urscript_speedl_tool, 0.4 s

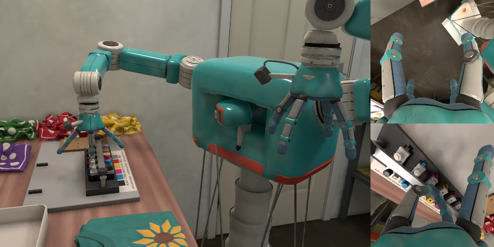R -278 394 934, 0 100 -1, -32 1 95, 0, tips 0 -3 122, 93 0 111, 0 5 123, -93 0 111. L 216 187 524, 0 100 -1, -64 1 77, 126, tips 0 73 123, 73 0 123, 0 -73 123, -73 0 123. Base. Camera 488, 1 30 95, 100 -3 0

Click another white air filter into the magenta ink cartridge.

speedl(in_tool([-0.001, 0.006, 0.031, -0.03, -0.03, 0.00]), a=5) # right
rq_move(255) # right
set_thumb([0.000, 0.032, -0.038]) # right
set_index([-0.009, 0.000, 0.006]) # right
set_middle([0.000, -0.035, -0.061]) # right
set_ring([0.017, 0.000, 0.011]) # right
speedl(in_tool([0.000, 0.000, 0.000, 0.00, 0.00, 0.00]), a=5) # left
rq_move(0) # left
set_thumb([0.000, 0.000, 0.000]) # left
set_index([0.000, 0.000, 0.000]) # left
set_middle([0.000, 0.000, 0.000]) # left
set_ring([0.000, 0.000, 0.000]) # left
set_base([0.000, 0.000, 0.000])
